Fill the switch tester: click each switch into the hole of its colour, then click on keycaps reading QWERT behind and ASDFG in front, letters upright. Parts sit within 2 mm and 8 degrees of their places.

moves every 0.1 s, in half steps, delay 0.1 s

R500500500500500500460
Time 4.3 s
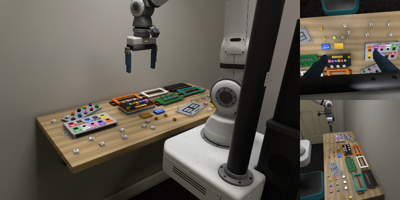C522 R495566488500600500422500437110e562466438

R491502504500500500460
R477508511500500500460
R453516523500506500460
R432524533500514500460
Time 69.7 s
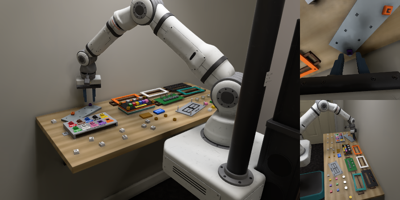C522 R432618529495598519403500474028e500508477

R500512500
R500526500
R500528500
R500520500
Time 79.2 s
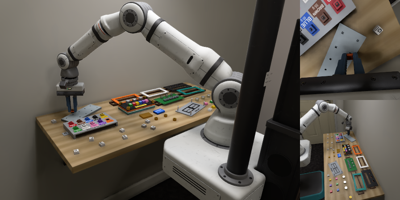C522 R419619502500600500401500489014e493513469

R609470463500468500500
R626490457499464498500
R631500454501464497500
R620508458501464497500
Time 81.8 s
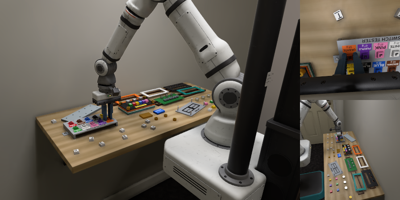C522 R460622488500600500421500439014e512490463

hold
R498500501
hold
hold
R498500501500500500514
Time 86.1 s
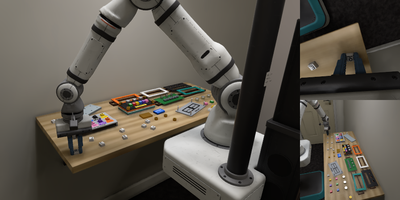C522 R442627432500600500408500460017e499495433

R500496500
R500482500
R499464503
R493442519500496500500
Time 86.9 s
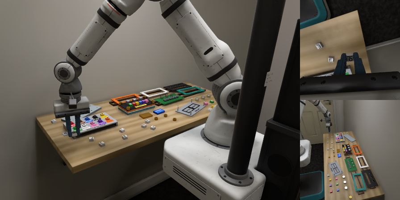C522 R437611444500600500411500454017e505489439

R457494608500488500500
R457502608500488500500
R457506605500486500500
R463516593503486501500
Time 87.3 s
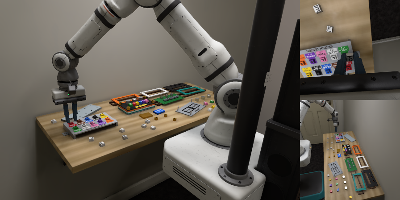C522 R429611463500600499415500447017e502494447

R471524574503488501500
R482526542503490501500
R493520517500492500500
R499510503
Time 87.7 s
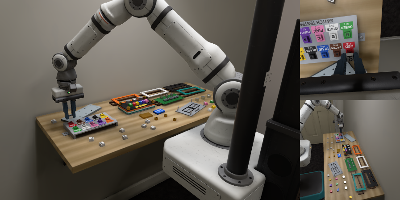C522 R424615476500600500420500440017e497501455

R500504500500498500500
hold
hold
hold
R500508500
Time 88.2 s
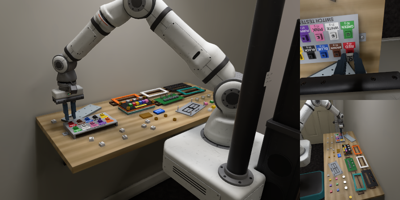C522 R424616476500600500421500439017e496502455

R502516499
R502518499
R500514500
R500512500
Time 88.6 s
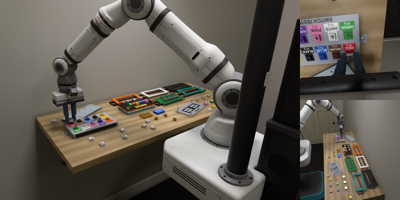C522 R424619476500600500421500439017e495503456

R500516500
R500518500
R500524500500500500500
R500528500
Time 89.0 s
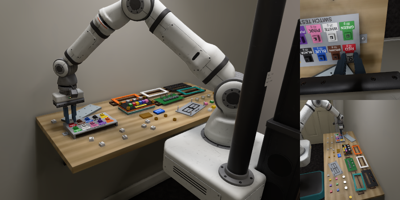C522 R424620476500600500421500439017e494504456

R500534500
R500536500
R500538500
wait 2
R500520500
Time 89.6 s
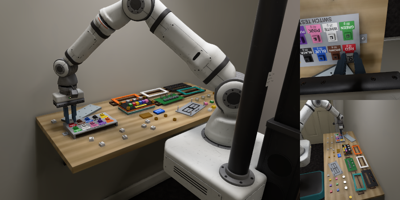C522 R424620476499600500421500439017e494504456

R500504500
R500500500
hold
hold
R500500500500500500511
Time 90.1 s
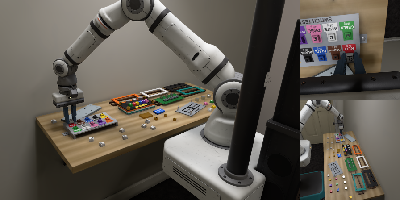C522 R424620476500600500421500439017e495504456

hold
hold
hold
R500490500
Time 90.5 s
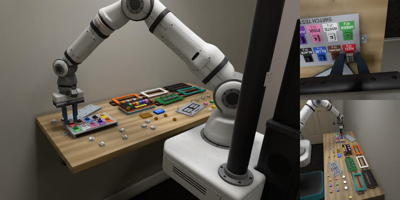C522 R424620476500600500421500439028e495503456

R503476501
R521460501500490500500
R552454502500470500500
R589460504500448500500
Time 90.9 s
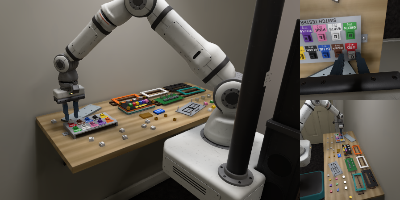C522 R427615476500600500424500435028e497501455

R620478504500434500500
R636492505500428500500
R643498506500426500500
R643498506501424497500
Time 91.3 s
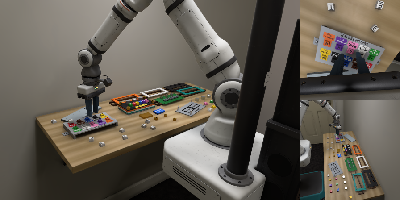C522 R451610477499600500460499408028e511487454

R643500506501424497500
R642500505501424497500
R643500506500424500500
R641506507500424500500
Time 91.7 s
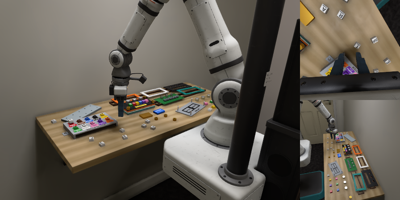C522 R480610478499600500512500401028e527478454

R637516507501424497500
R616530506501424497500
R584544504501424497500
R548548503502430499500
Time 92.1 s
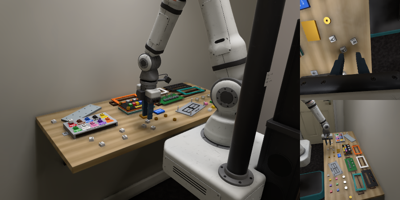C522 R505614479499600499561500420028e540473454

R521536501502442499500
R506520499502460499500
hold
R498502501
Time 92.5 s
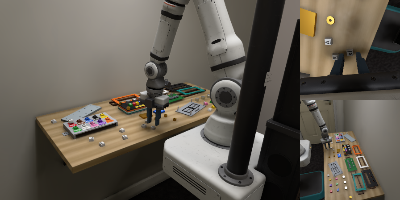C522 R510621479500600500585500447028e537475459

R498500501500500500500
hold
hold
R501512502
R501526502500502500500
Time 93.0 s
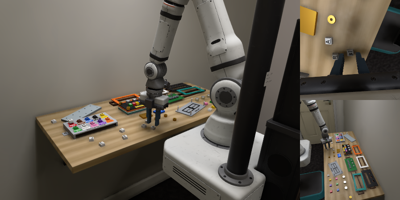C522 R509621479500600500585500448028e536475459

R500528500
R500520500
R502512499
R500508500
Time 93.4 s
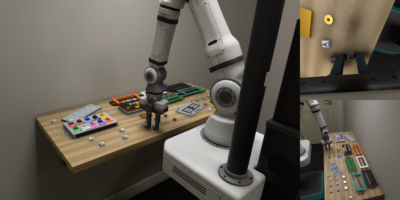C522 R510626480500600500585500447028e532478463

R500504500
hold
hold
R500500500500500500472
hold
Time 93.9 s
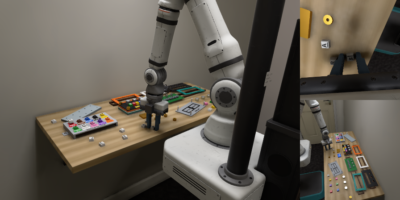C522 R510627480500600500585500447028e531479464

hold
hold
hold
hold
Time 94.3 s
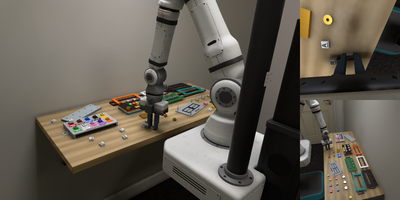C522 R509627480500600500585500447017e531479464

R500492500
R500476500
R491452500500510500500
R471430501500530500500
R441428502500552500500
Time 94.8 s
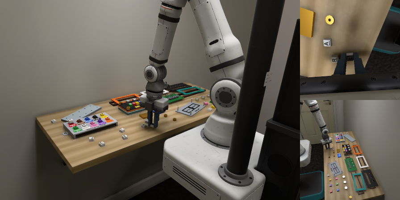C522 R509622480500600500584500445017e535476460

R408446502498566501500
R384470503498572501500
R370488503498574501500
R368496502498576501500
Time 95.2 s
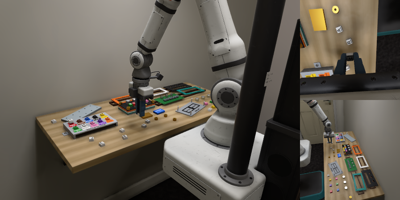C522 R492611480500600500554500416017e536474454

R368500502498576501500
R368500504501576502500
R370500503501576502500
R370500503501576502500
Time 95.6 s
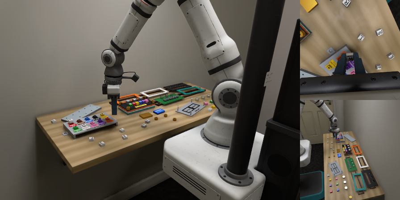C522 R466610481501600500504500400017e521481456

R368504504499574503500
R382510504499574503500
R404520504498576501500
R436524502501570502500
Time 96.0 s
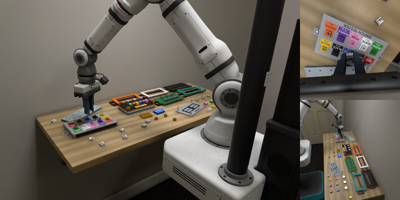C522 R440611481500600500454500411017e506492457

R469524500501558502500
R491516500501540502500
hold
hold
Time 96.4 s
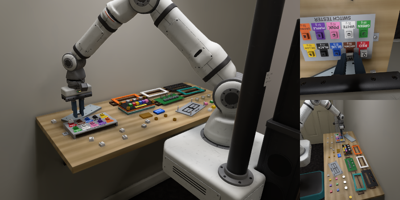C522 R431616481500600500422500437017e500498458

hold
hold
hold
R500508500
R500516500
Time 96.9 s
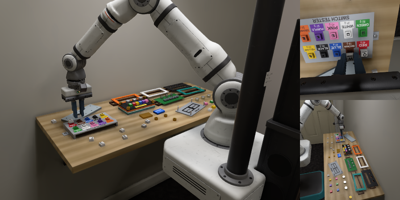C522 R431616482500600500421500439017e500498458

R500520500
R500514500
R500512500
R500514500
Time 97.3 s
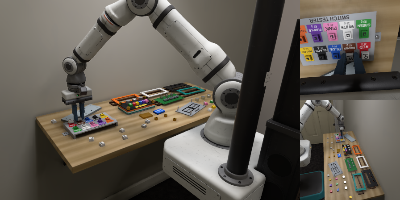C522 R431619482500600500421500439017e499500458

R500518500
R500524500
R500528500
R500532500
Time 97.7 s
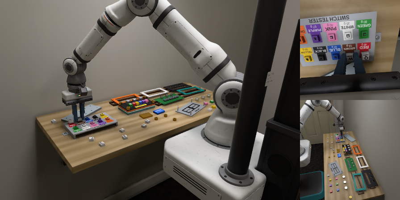C522 R431620481499600500421500439017e498500459

R500536500
hold
R500538500
R500534500
R500520500
R500506500
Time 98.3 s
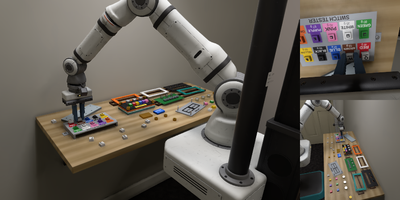C522 R431620481499600500421500439017e498501459

R500502500
hold
hold
R500502500500502500511
hold
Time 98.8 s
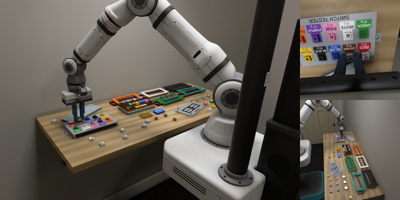C522 R431620481500600500421500439017e498500458

hold
hold
R500490500
R500476500
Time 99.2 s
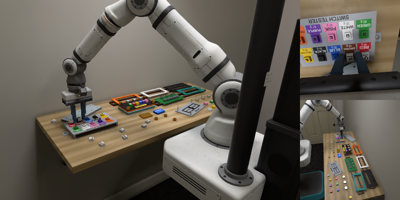C522 R431620481500600500420500439028e498500459

R513460485500498500500
R534454461
R554460436500496500500
R565476422500494500500
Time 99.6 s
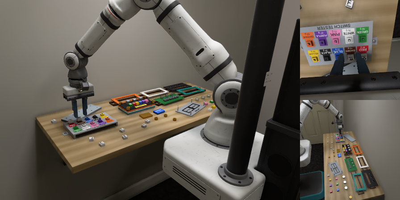C522 R436612477500600500421500439028e503495456

R568492416500494500500
R572500414499494498500
R572506414499494498500
R571514417500494500500
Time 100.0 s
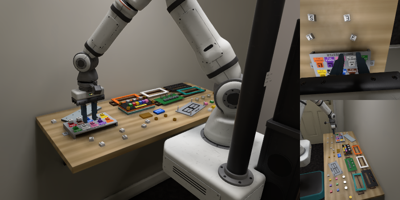C522 R450611460500600500424500435028e512485447

R560528427498494501500
R546544444497494499500
R528548466499494498500
R513538485
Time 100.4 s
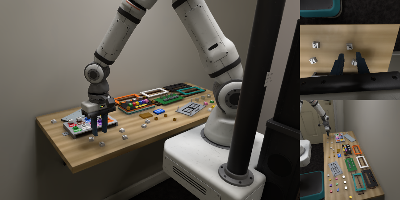C522 R461618446500600500427500432028e514483440

R505518496500498500500
R500508500
R500502500
hold
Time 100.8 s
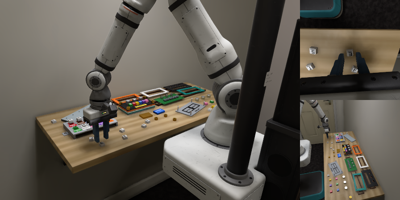C522 R462621445500600500428500431028e512484440

hold
R500514500
R500526500
R500528500
R500520500
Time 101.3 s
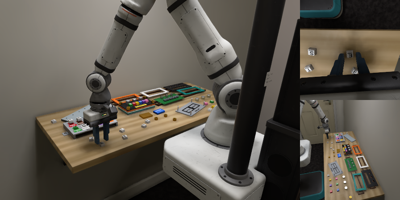C522 R462624445500600500428500431028e510486440

R500514500
R500508500
R500504500
hold
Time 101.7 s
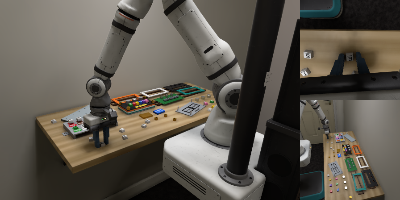C522 R462627445500600500428500431028e508487440

hold
hold
R500500500500500500472
hold
hold
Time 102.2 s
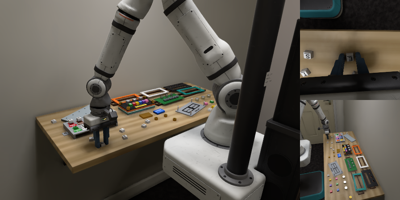C522 R462627445500600500428500431021e508487440

hold
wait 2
R500490500
R500474500
R495452509
